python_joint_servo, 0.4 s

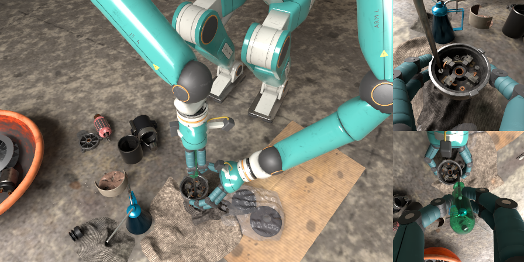R joints 139 15 -121 78 98 -49 50, 520 96 266, 3 -1 -100, 76 66 1, 13, tips 0 -14 145, 12 13 145, -12 18 146. L joints 64 44 -76 69 -117 -21 -109, 501 80 80, 51 -70 -50, -81 -58 -2, 72, tips 0 46 145, 12 -43 146, -12 -43 146. Torso joints 18. Camera 828 325 846, -51 -36 -78, -54 84 -4
right.servo_j([2.432, 0.256, -2.119, 1.364, 1.718, -0.856, 0.874])
right.gripper.move(0.013)
right.move_thumb(0.000, -0.014, 0.145)
right.move_index(0.012, 0.013, 0.145)
right.move_middle(-0.012, 0.018, 0.146)
left.servo_j([1.123, 0.775, -1.327, 1.208, -2.046, -0.364, -1.910])
left.gripper.move(0.072)
left.move_thumb(0.000, 0.046, 0.145)
left.move_index(0.012, -0.043, 0.146)
left.move_middle(-0.012, -0.043, 0.146)
torso.move(0.018)

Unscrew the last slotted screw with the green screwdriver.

right.servo_j([2.403, 0.290, -2.083, 1.379, 1.675, -0.860, 0.033])
right.gripper.move(0.000)
right.move_thumb(0.000, 0.013, 0.130)
right.move_index(0.012, -0.007, 0.136)
right.move_middle(-0.012, -0.010, 0.133)
left.servo_j([1.275, 0.804, -1.562, 1.145, -2.188, -0.458, -1.679])
left.gripper.move(0.058)
left.move_thumb(0.000, 0.012, 0.138)
left.move_index(0.012, -0.014, 0.142)
left.move_middle(-0.012, -0.015, 0.141)
